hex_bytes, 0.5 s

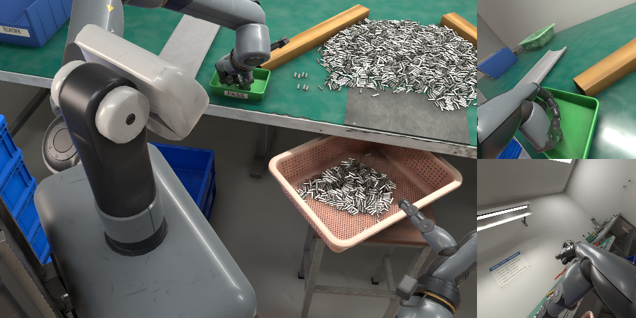R 312 557 436, -8 -5 100, 94 -33 6, 96, tips 17 -13 122, 29 106 124, 6 107 125, -18 107 121. L 3 764 960, 13 99 6, 63 -3 -78, 0, tips 17 -37 107, 24 -52 109, 6 -44 70, -13 -40 62. Camera 1521, 0 73 68, 100 0 0

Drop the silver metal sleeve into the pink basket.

8008008008008008000008008008008008008008008008008008008008488115FA800800800FFF80781180C8008008008007FF7E88007F37FB
